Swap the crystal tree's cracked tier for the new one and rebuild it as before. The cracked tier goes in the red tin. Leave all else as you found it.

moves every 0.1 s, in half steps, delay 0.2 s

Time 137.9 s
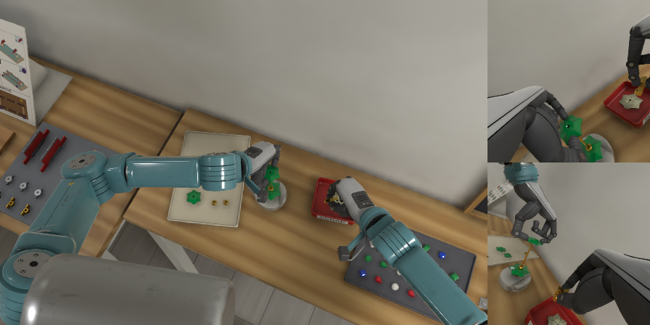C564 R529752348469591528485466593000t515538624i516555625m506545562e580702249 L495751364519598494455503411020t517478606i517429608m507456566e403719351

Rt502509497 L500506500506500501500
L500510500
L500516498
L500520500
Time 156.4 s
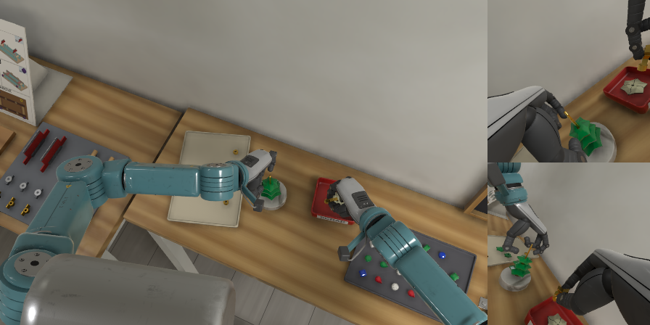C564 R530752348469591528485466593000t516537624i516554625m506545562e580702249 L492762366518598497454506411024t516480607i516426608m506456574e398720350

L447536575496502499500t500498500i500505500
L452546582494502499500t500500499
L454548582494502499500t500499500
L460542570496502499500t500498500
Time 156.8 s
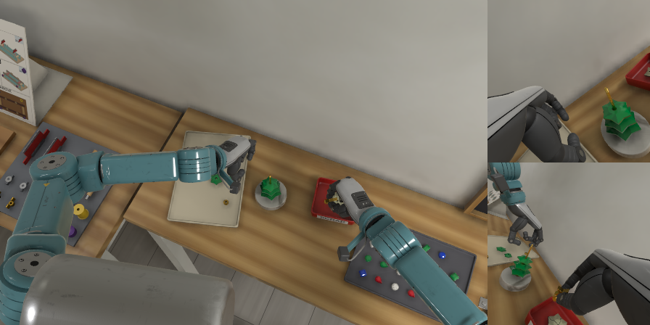C564 R529752348469591528485466593000t516537624i516554625m506545562e580702249 L480766379518598496454505411014t517473607i517433608m506456574e386716350

L468532559t500500499i500502499
L479522540t500498499i500504498m500500498
L488514525500500500500t501500500i500501500m499500500
L494506509t500498500i500502500m500500499
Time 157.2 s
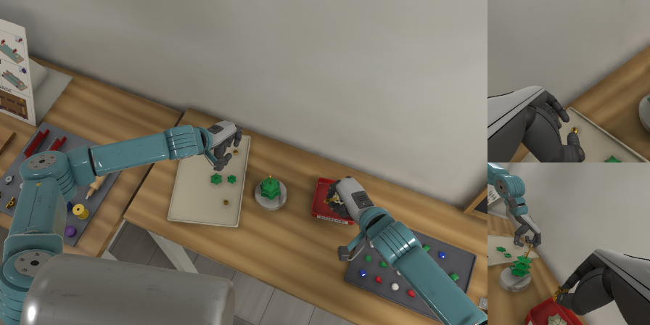C564 R529752348469591528485466593000t516537624i516554625m506545562e580702249 L471774393519598492453502412012t517472606i517435608m506456574e383715350

L498502502t500499501i499498501m500500501
L500500500500500500500i500498500m500500501
hold
L500500500
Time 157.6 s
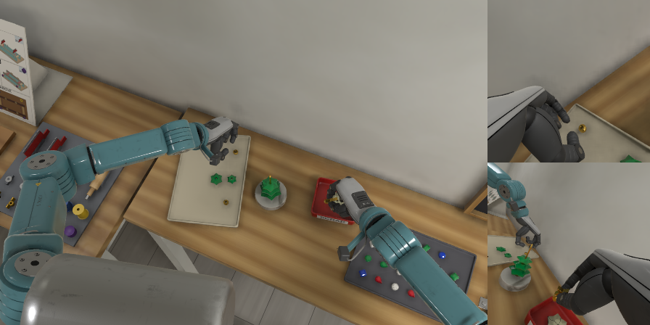C564 R529752348469591528485466593000t516537624i516554625m506545562e580702249 L470776397519598492452502412009t517471606i518437608m506456573e383715350

L504504499
L510508498
L513516495
L515522495
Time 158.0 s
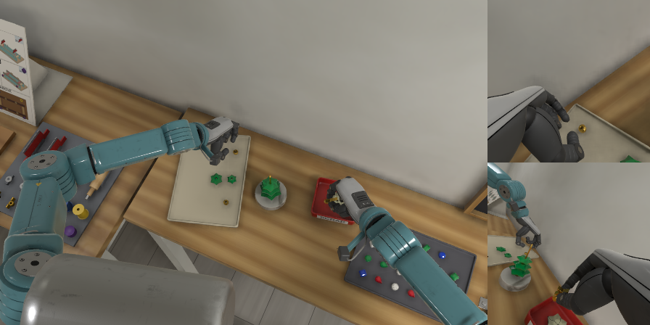C564 R529752348469591528485466593000t516537624i516554625m506545562e580702249 L470776397519598492453502412010t517471607i518435608m506456574e383715350

L512526498
L506522499
L502516500t500495499i500505500
L500508500
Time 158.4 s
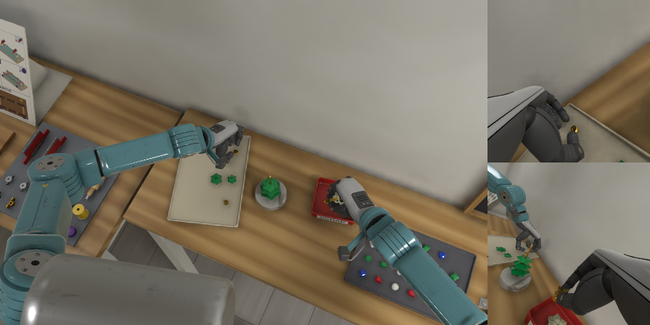C564 R529752348469591528485466593000t516537624i516554625m506545562e580702249 L473781396519598492452502412010t517471607i518435608m506456574e386718350

Lt500495500
Li500505500
Li500505500
Lt500501500i500501500
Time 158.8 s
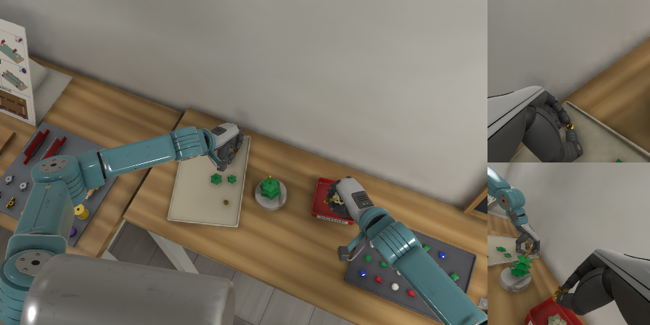C564 R529752348469591528485466593000t516537624i516554625m506545562e580702249 L473783396519598492452502412004t517467606i518439608m506456574e387719349

L500502500t500501499i500501499
Lt501499498i501503498m500500497
Lt501497497i501505497
L500500500i501504498m500500497
L500492500t500495498i501505498m500500497
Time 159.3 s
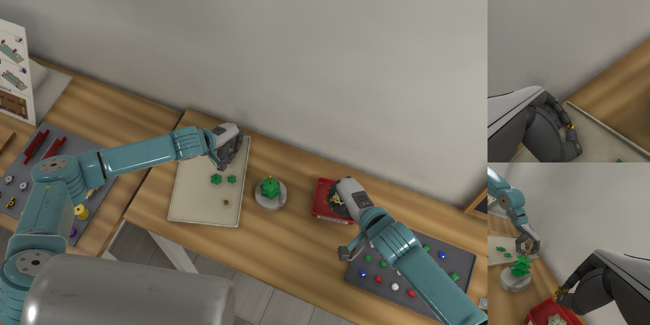C564 R529752348469591528485466593000t516537624i516554625m506545562e580702249 L473783396519598492452502412003t517467606i518441608m506456573e387719349

L500482500m500500497
L502466498t500496499i500504499m500500497e494480509
L505450493t500498499i500502499m500500497
L512436479t500499500m500500497
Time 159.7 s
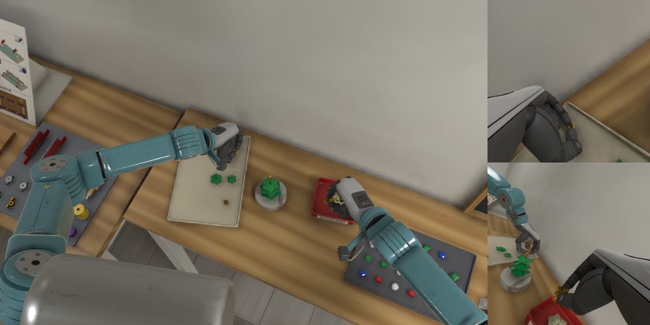C564 R529752348469591528485466593000t516537624i516554625m506545562e580702249 L473781396519598492453502412001t518466606i519442607m506456569e387718349

L522428463m500499498
L529430446
L535434435t500498499m500500501
L538436428m500500501
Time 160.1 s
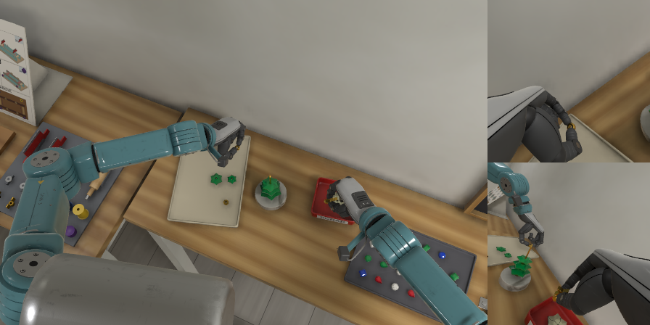C564 R529752348469591528485466593000t516537624i516554625m506545562e580702249 L475769392519598492453502412002t518466606i519442607m506456566e385714351

L540438430t500497498i500503499m501500500
L542448431t500496498m500500498e537492513
L545460437t500497499
L547480449t500498499i500502499
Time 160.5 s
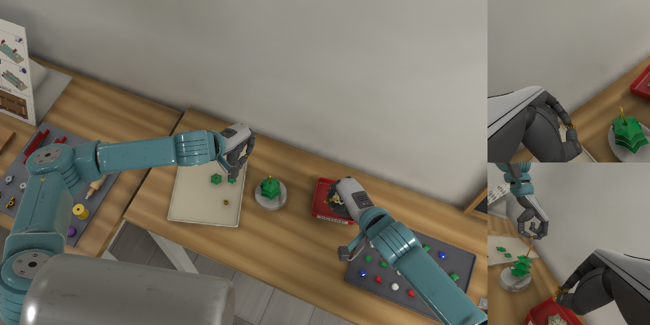C564 R529752348469591528485466593000t516537624i516554625m506545562e580702249 L483755377519598492453502412002t518466606i518442607m506456566e388713353

L546494463m500500501
L534502477
Rt501508498i502490496 L522504486m500500502
L511504494
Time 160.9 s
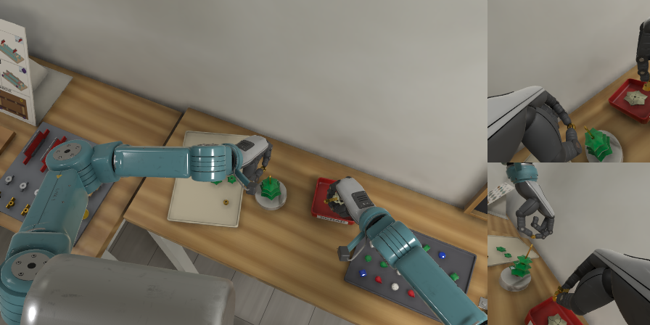C564 R529752348469591528485466593000t516537624i516554625m506545562e580702249 L492750367519598492453502412002t518466606i518442608m506456565e398713354

hold
hold
hold
L498506498
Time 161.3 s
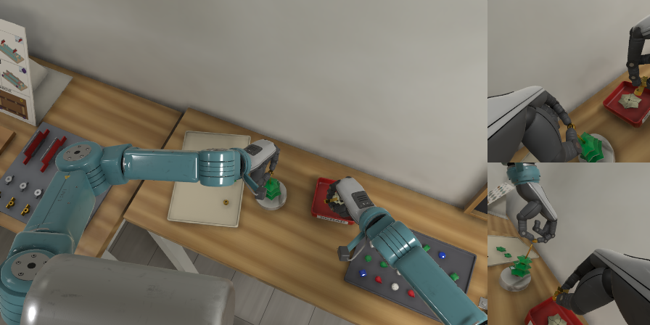C564 R529752348469591528485466593000t515536624i517554625m506545562e580702249 L495751365519598492453502412002t518466606i518442608m506456566e401714354

L496512499
L496516501
L498518502
L500522502
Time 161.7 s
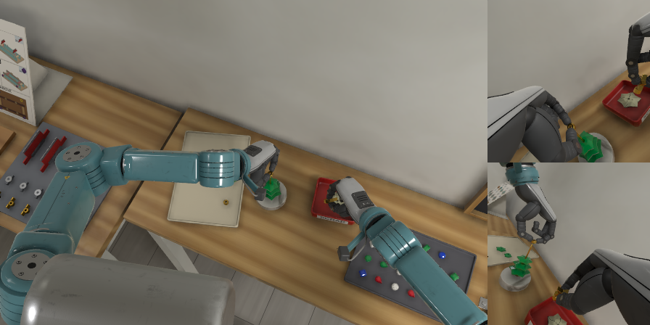C564 R529752348469591528485466593000t515536624i517554625m506545562e580702249 L495752365519598492452502412002t518466606i518442608m506456566e401715354

L502526500
L500536500
L500542500
L500538500
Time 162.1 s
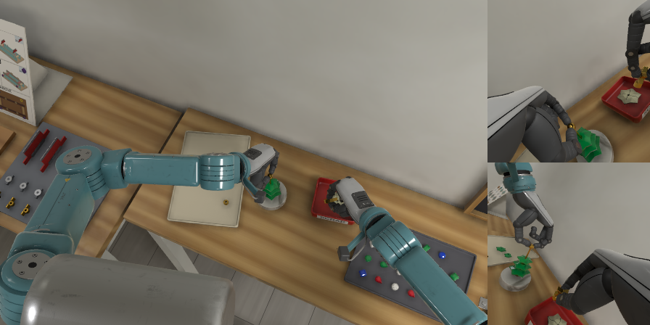C564 R529752348469591528485466593000t515536624i517554625m506545562e580702249 L495756365519598492452502412002t518466606i518442608m506456566e400716352

L500526500t500499500e499504496
Li500501500
Lt500501500i500499500
Lt500502500
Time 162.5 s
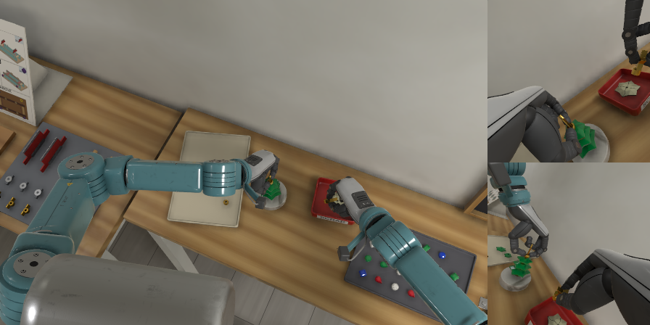C564 R529752348469591528485466593000t515536624i517554625m506545562e580702249 L495764365519598492452502412002t518466606i518442608m506456566e400719351

Lt500503501i500498500
Rt502510497i501492497 Lt500503501i500497500
Lt500503500i499496500
Li499496500m500501504
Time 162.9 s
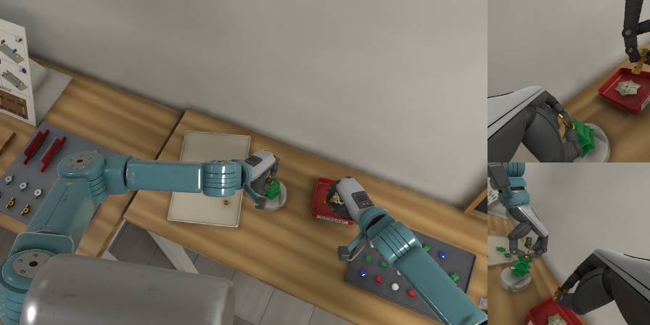C564 R530752348469591528485466593000t515536624i517554625m506545562e580702249 L495764365519598492453502412004t518468606i518441608m506456566e400719351

L500494500m500500505
L500486500m500500506
L491480504m500500504
L476480513m500500502
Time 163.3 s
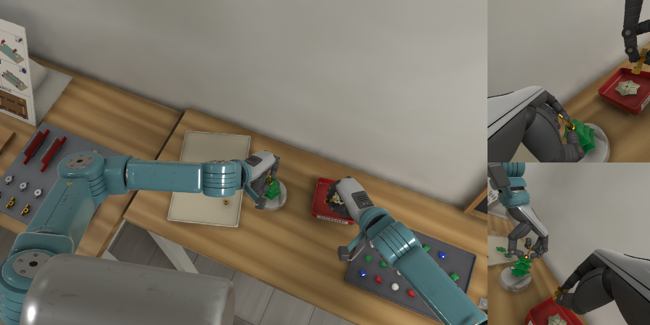C564 R529752348469591528485466593000t516537624i517554625m506545562e580702249 L495763365519598492452502412009t518470606i518436608m506457570e400719351

L457486522t499506501i499494500m500500502
L438496530t499508501i499492500
L425514532t499507500
L416534530
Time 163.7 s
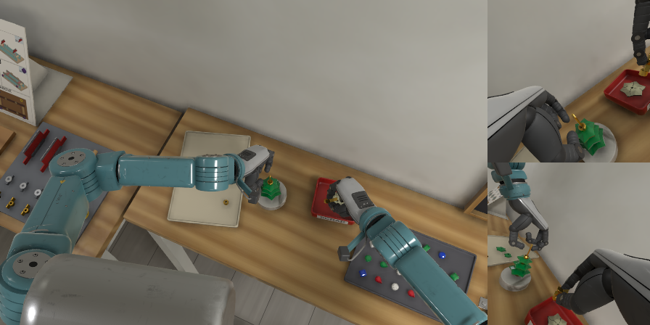C564 R530752348469591528485466593000t516537624i517554625m506545562e580702249 L490760367519598492453502412011t517472606i517435608m506457573e395717352

L413548524e419486480
L414556520500502500500
L422552518
L434544516
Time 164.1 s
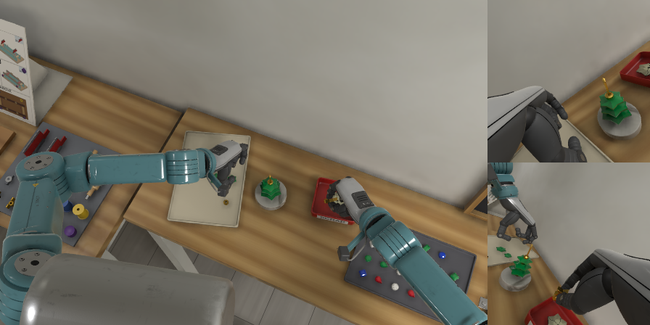C564 R529752348469591528485466593000t516537624i517554625m506545562e580702249 L474766373519598492452502412021t517478606i517428608m506456574e379714349

L452532513
L469520508
L482512503
hold
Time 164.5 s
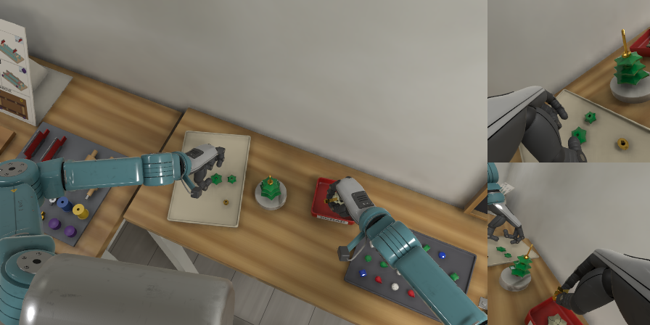C564 R529752348469591528485466593000t516537624i517554625m506545562e580702249 L460775377519598492452502412021t516479606i517428608m506456574e368712345

hold
hold
L508506499
L514512497
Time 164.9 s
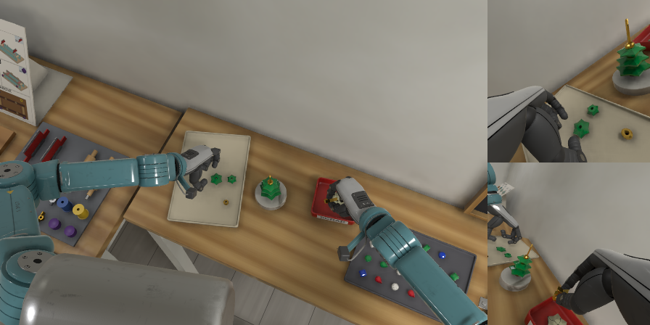C564 R529752348469591528485466593000t516537624i517554625m506545562e580702249 L457776377519598492452502412021t516479606i517428608m506456574e367712344

L516520497
L514524497
L508522499
L504518499t500497500i500503500
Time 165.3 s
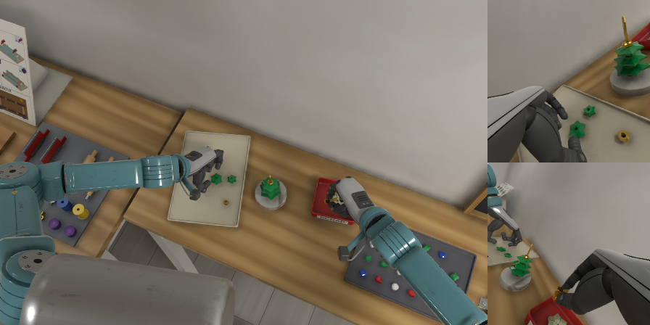C564 R530752348469591528485466593000t516537624i517554625m506545562e580702249 L460778377519598492452502412021t516479606i517428608m506456574e369714344

L500512500t501495500i501505500
Li501505500
L500502500i501505500
Lt500498500i500505500
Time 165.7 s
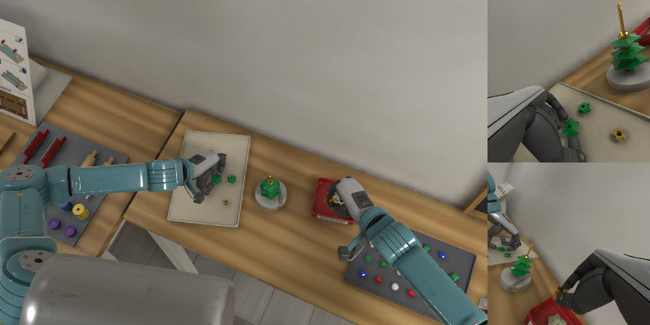C564 R529752348469591528485466593000t516537624i517554625m506545562e580702249 L461782377519598492452502412018t517476606i517430608m506456574e370716343

Li500505500
Lt500502500i500501499
Lt500500499i501502498m500500499
Lt500497499i501504498m500500497
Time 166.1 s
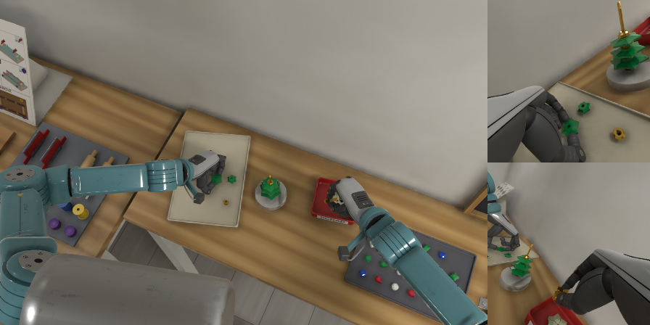C564 R529752348469591528485466593000t516537624i517554625m506545562e580702249 L461783377519598492452502412013t517474606i517435608m506456574e370716343

Lt500495498i501505498
L500496500m500500497
L500490500t500496499i500505499m500500497
L502474500t500498499i500503499m500500497
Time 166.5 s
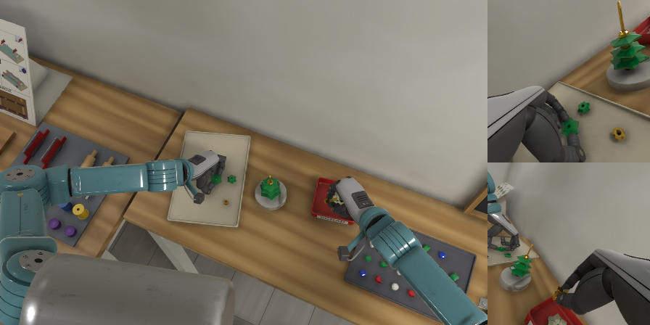C564 R529752348469591528485466593000t516537624i517554625m506545562e580702249 L461783376519598492452502412012t517473606i518436607m506456572e370716343

L504458499t500499499m500500497
L514442497m500500497
L527430493e512476522
L546426487
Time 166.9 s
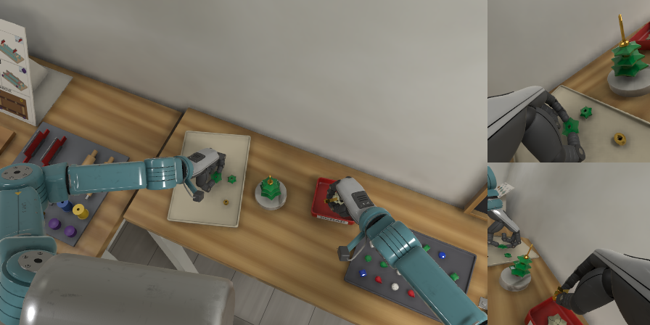C564 R529752348469591528485466593000t516537624i517554625m506545562e580702249 L461778376519598492452502412011t518472607i518436608m506456569e370715344

L560428485500498500500
L570430481
L572430481
L573440478
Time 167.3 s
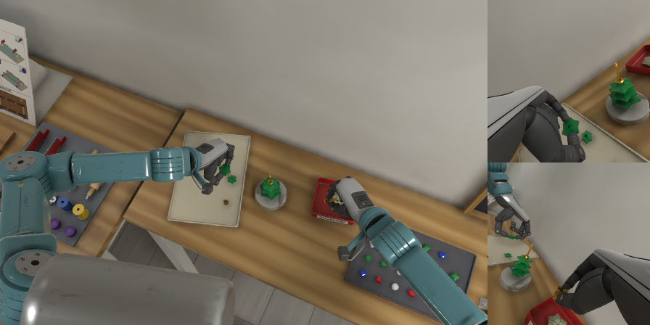C564 R529752348469591528485466593000t516537624i517554625m506545562e580702249 L469763374519598492452502412011t518473606i518436607m506456567e375712349

L575456474498498500500
L570476471
L560492473e564504506
L545504478
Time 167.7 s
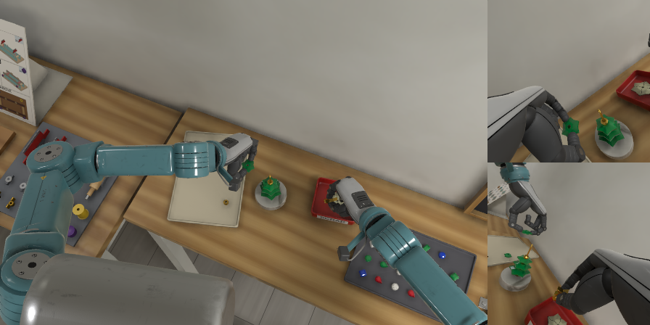C564 R529752348469591528485466593000t516537624i517554625m506545562e580702249 L485751369519598492453502412011t518473606i518436607m506456567e390712354

L530506486502500500500
L515504493
L506502497
hold
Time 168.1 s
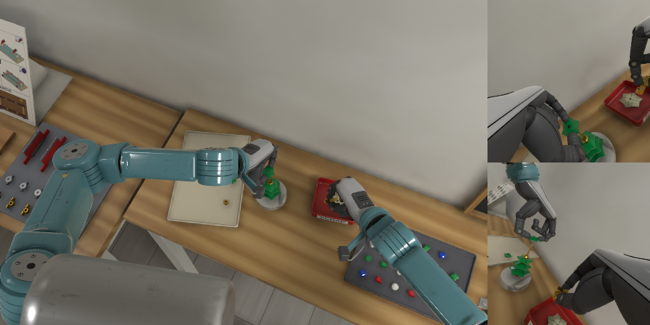C564 R530752348469591528485466593000t516537624i517554625m506545562e580702249 L495750365519598492453502412011t518473606i518436607m506456567e401713354

hold
hold
L500500500498500500500
L498502500496500503500
L500502502495500505500
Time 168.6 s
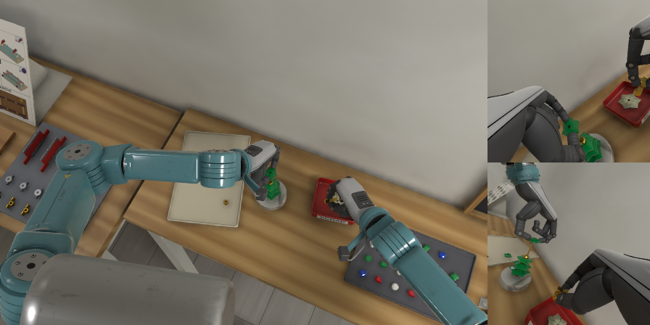C564 R529752348469591528485466593000t516537624i517554625m506545562e580702249 L495751364519598492453502412011t518473606i518436607m506456567e402713354

L500502502495500505500
L500502500497500505500
L498502500497500505500
L498502502495500505500
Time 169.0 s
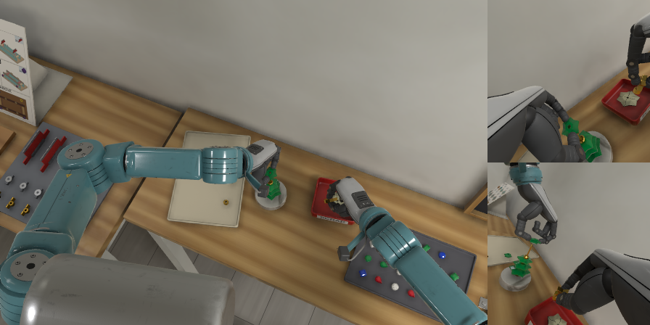C564 R530752348469591528485466593000t516537624i517554625m506545562e580702249 L495751364516598489453497412011t518473606i518436607m506456567e403713354

L500502502495500505500
L500502502494500503500i500502500
L500504500496500503500
L500506500496500503500
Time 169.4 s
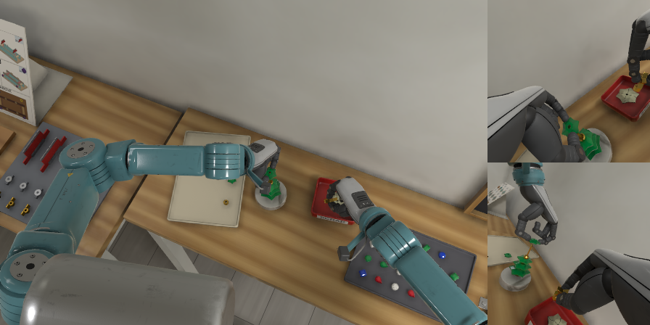C564 R529752348469591528485466593000t516537624i517554625m506545562e580702249 L495752364513598486454493412011t518473606i518436607m506456567e404712355

L500510500
L500514500498500502500
L500520500
L500530500
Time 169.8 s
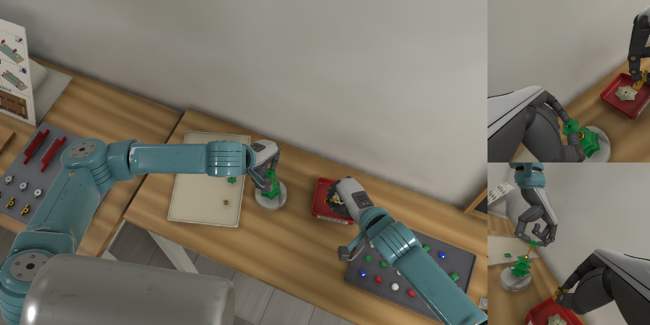C564 R529752348469591528485466593000t516537624i517554625m506545562e580702249 L495753365511598483454490412012t518473606i517436608m506456567e405712355

L500536500
Rt502511496i501493497 L500532500
L500524500t499499499
Lt500499500i500501500
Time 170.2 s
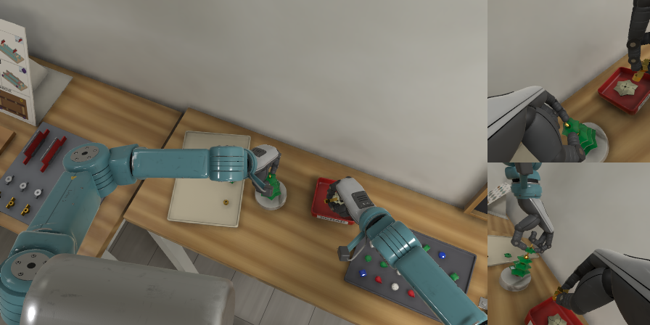C564 R529752348469591528485466593000t516537624i517554625m506545562e580702249 L495759364511598483454490412012t518473606i517436608m506456567e405715353

Rt501509497i501491497 Lt500501500i500499500
L500498500t500502500
Lt500503500i500498500
Lt500503501i500497500
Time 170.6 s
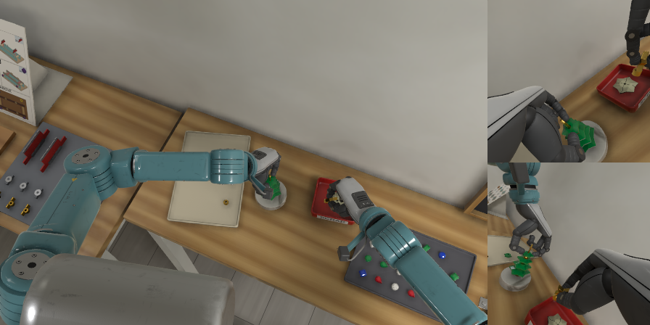C564 R529752348469591528485466593000t516538624i516555625m506545563e580702249 L495762364511598483454490412012t518473607i517435608m506456567e405716353

Lt499504500i499494500m500500502
Lt499502500m500500504
L500498500i500497499m500500506
L498490500i500500499m500500505
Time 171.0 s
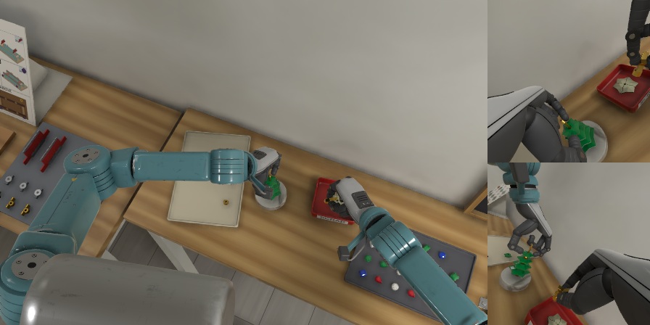C564 R529752348469591528485466593000t516538624i516555625m506545563e580702249 L495761365511598483454490412019t517477607i517431608m506456567e405716353

L494482503
L483480509m500500502
L466484516t500496500i500503500e467482508
L449492522t501495499i501505500
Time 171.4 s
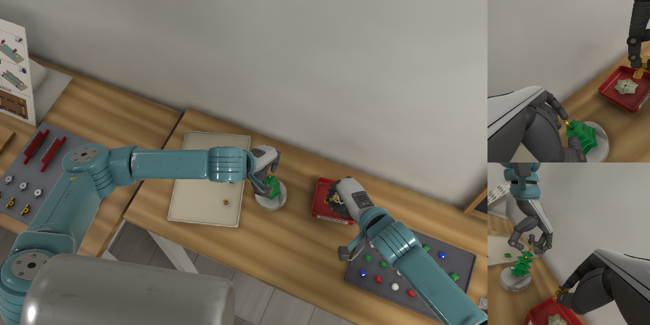C564 R530752348469591528485466593000t516538624i516555625m506545563e580702249 L494759365511598483454490412019t517477607i517429607m506457573e404715353

L439504519
L434526504503502495500i500503500
L433544488507502493500t500498500
L432560474509500492500
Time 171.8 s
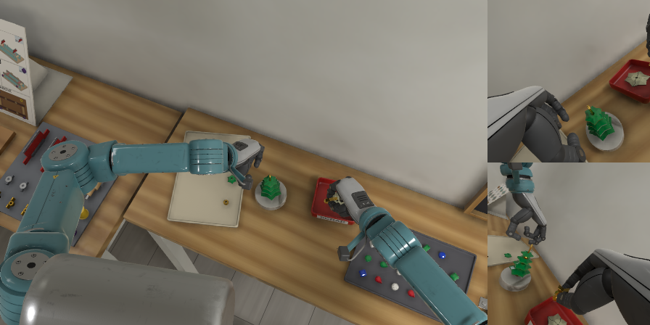C564 R529752348469591528485466593000t516538624i516555625m506545563e580702249 L483758369511598484454490412013t517473606i518434607m506457574e395713354

L433564470509500492500t500501500i501502499
L442558472507502493500t500499499i501505498m500500498
L453546478505502495500t500501500i500501500m500500501
L469532485504500497500t500497500i500502500m500500499
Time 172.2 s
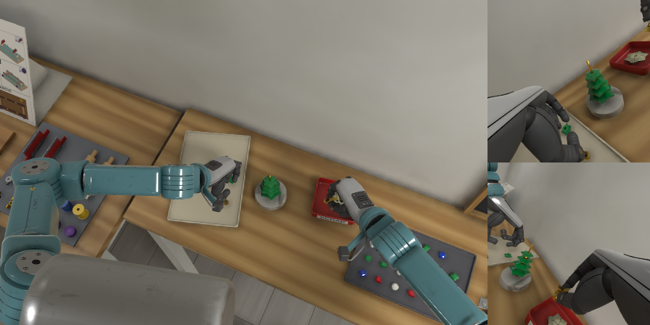C564 R529752348469591528485466593000t516538624i516555625m506545563e580702249 L470770364517598489453499412011t517472606i518435607m506457574e378716347

Rt501508498 L480518491502500498500t500500501i499497501m500500501
L491508496
hold
hold
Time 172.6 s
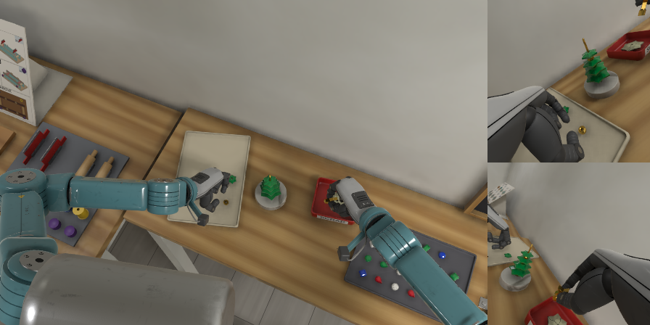C564 R530752348469591528485466593000t516538624i516555625m506545563e580702249 L464776361519598491452502412009t517471606i518436607m506457573e370718342

hold
L506506501
L512512500e513506506
L514520497e517510503
L514524497e516512499
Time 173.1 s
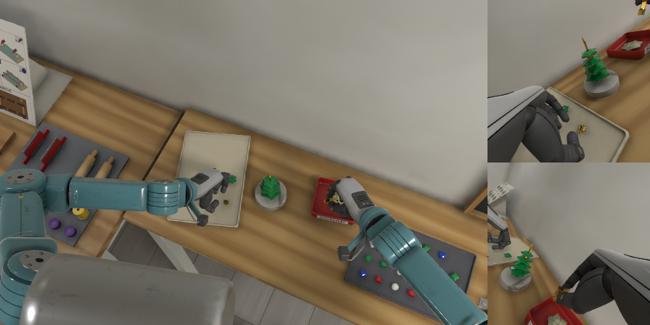C564 R529752348469591528485466593000t516538624i516555625m506545562e580702249 L464777361519598491452502412010t517471606i517435607m506457574e370718342

L510524498
L504518499t500497500i500502500
L500512500t500495500i500504500
Li500504500
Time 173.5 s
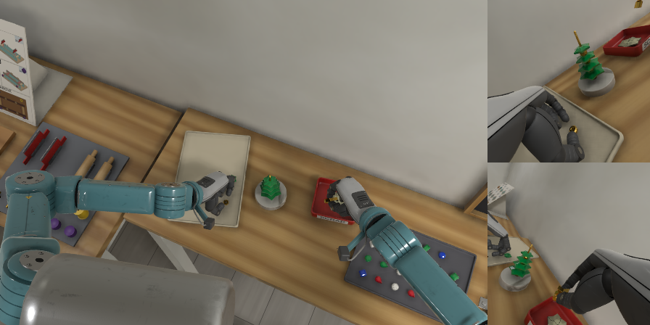C564 R530752348469591528485466593000t516538624i516555625m506545562e580702249 L467781361519598491452501412010t517471606i517435607m506457574e373720342

L500502500i500505500
Li500505500
Lt500499500
Li500499500
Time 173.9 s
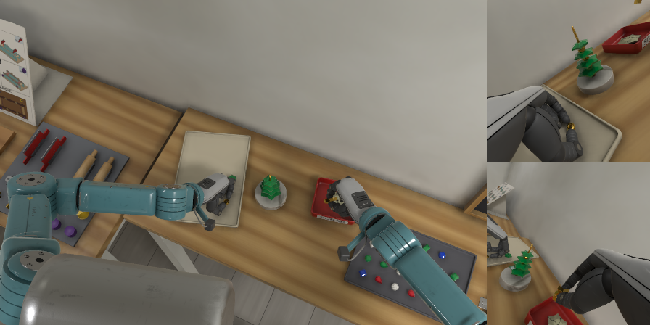C564 R529752348469591528485466593000t516538624i516555625m506545562e580702249 L467783361519598491452501412004t517467606i518439608m506457574e374721342

Lt500500499i500501499
Lt501498498i501503498m500500497
Lt501497498i501506498
L500496500i501504499m500500497
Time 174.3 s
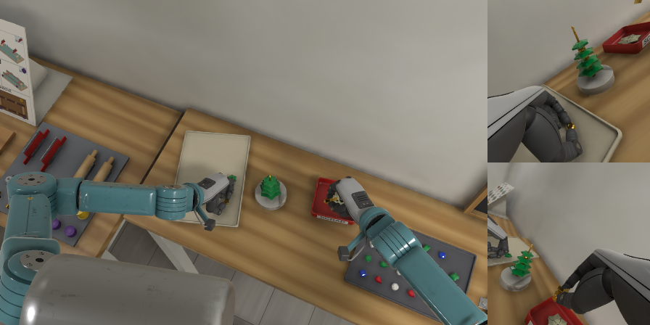C564 R529752348469591528485466593000t516538624i516555625m506545562e580702249 L467783361519598491452501412003t517466606i518440607m506457574e374721342

L500486498t500498500m500500497
L502470500t500499500i500502500m500500497
L507452503m500500497
L518434509m500500497
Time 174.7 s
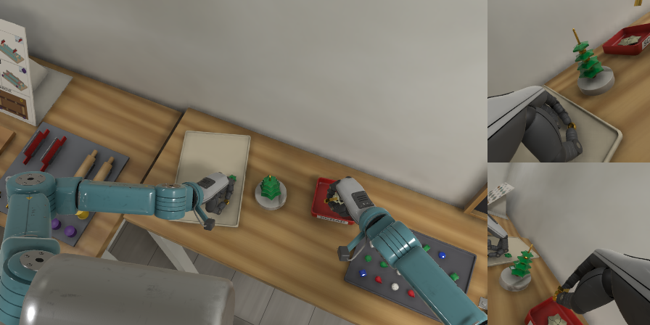C564 R529752348469591528485466593000t516538624i516555625m506545562e580702249 L467781360519598491452501412002t518466606i519443607m507457570e373720342

L533422514t500497499i501503499m500499498
L551416521
L562416525e562476539
L568424526
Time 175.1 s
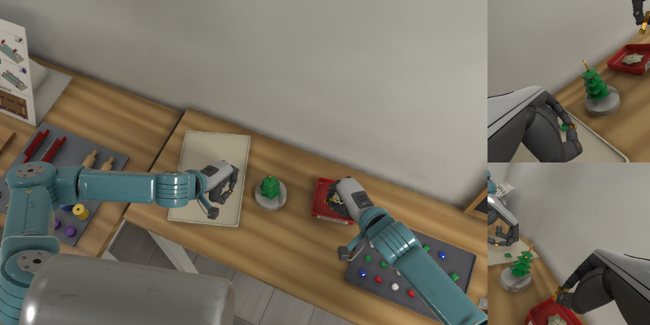C564 R529752348469591528485466593000t516538624i516555625m506545562e580702249 L472767363519598491452502412002t518466606i519443608m507456566e376717346

Rt500509497 L569436520
L567454508
L562474495
L550492487
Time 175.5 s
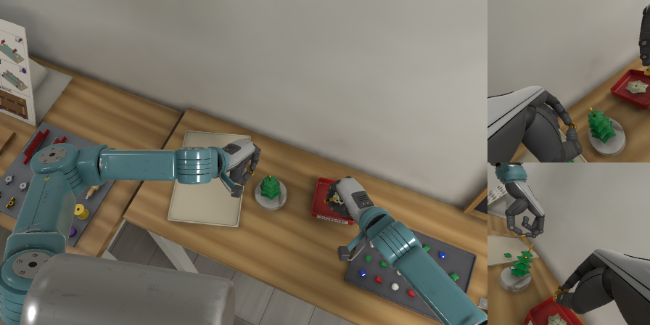C564 R529752348469591528485466593000t515538624i516555625m506545562e580702249 L486752367519598491452501412002t518466606i519443608m507456566e389713353

L534502488
L519504492
hold
hold
